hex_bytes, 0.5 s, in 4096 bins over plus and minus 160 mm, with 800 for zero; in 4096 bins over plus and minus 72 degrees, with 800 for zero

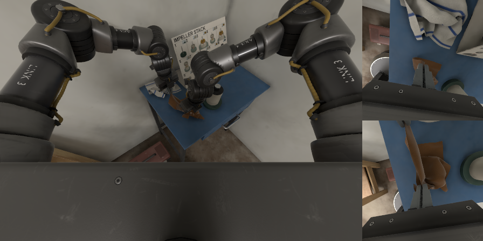R 37 530 346, -15 97 21, 81 0 59, 3. L -63 533 471, 10 99 8, 81 -12 58, 3. Base. Head 0 62. Camera 1441, 0 88 47, 100 0 0

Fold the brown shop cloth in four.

75C69CA5E800800800F8380E634A2A8757F67FEF7E800800800800800
